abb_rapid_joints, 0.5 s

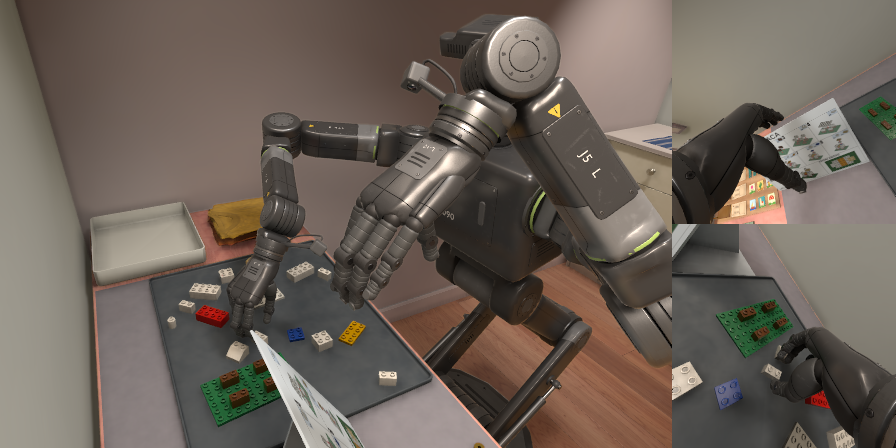R joints 102 40 -105 107 58 -52 56, 536 -97 51, 0 0 -100, 91 42 0, 35, tips 15 22 125, 23 72 125, 6 72 125, -10 40 66, -21 39 60. L joints 111 42 -51 90 71 -111 38, 525 258 397, 0 0 -100, -100 0 0, 96, tips 15 12 123, 21 -106 124, 4 -106 125, -13 -107 122, -28 -104 102. Torso joints 205. Base. Camera 782 545 656, -48 -73 -48, -84 54 2
T_ROB_R: MoveAbsJ [102.2,39.7,-105.3,107.3,58.5,-52.5,56.3], vmax, fine, tool0;
T_ROB_R: g_MoveTo 35.3;
T_ROB_R: Set_thumb [15.2,21.8,124.7];
T_ROB_R: Set_index [23.4,71.8,125.1];
T_ROB_R: Set_middle [6.0,72.4,125.2];
T_ROB_R: Set_ring [-9.6,40.3,66.3];
T_ROB_R: Set_little [-21.3,39.0,59.8];
T_ROB_L: MoveAbsJ [110.7,42.3,-51.0,89.7,71.2,-111.1,37.7], vmax, fine, tool0;
T_ROB_L: g_MoveTo 96.0;
T_ROB_L: Set_thumb [15.0,12.0,123.1];
T_ROB_L: Set_index [21.1,-105.7,124.2];
T_ROB_L: Set_middle [4.0,-106.2,125.3];
T_ROB_L: Set_ring [-12.5,-106.9,121.5];
T_ROB_L: Set_little [-28.1,-104.4,102.2];
Set_torso [204.7];
Set_base [0.0,0.0,0.0];

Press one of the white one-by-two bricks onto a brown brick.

T_ROB_R: MoveAbsJ [100.0,39.0,-106.9,106.3,55.2,-50.6,58.2], vmax, fine, tool0;
T_ROB_R: g_MoveTo 15.7;
T_ROB_R: Set_thumb [15.3,32.1,124.7];
T_ROB_R: Set_index [23.4,63.7,125.1];
T_ROB_R: Set_middle [6.0,62.2,125.2];
T_ROB_R: Set_ring [-9.7,40.7,65.9];
T_ROB_R: Set_little [-21.0,39.0,59.5];
T_ROB_L: MoveAbsJ [110.6,42.4,-51.0,89.8,71.2,-111.0,37.7], vmax, fine, tool0;
Set_base [-0.1,-0.1,0.0];
